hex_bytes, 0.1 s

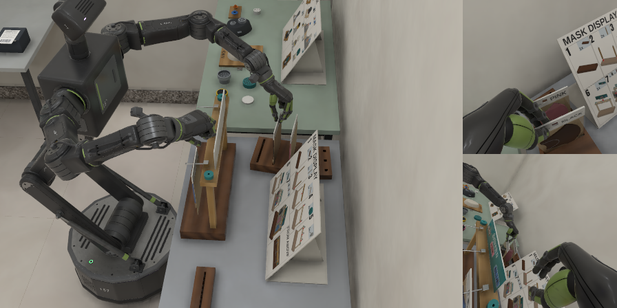R -116 1038 1108, 24 94 24, 67 -34 66, 20, tips 15 29 125, 24 64 126, 7 64 125, -10 40 66, -22 39 60. L 126 1320 1501, -7 95 -30, -97 1 25, 0, tips 15 -38 125, 24 -53 126, 6 -53 126, -10 -40 66, -21 -39 59. Base. Camera 1508, -3 71 71, 100 4 0

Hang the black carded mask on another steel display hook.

800800800800800800C998008008008008008008008008008008008008008008008267F8798800800800FFF7FF7D97F27F281E7FD80081B8008008007F380D8007F3800800800
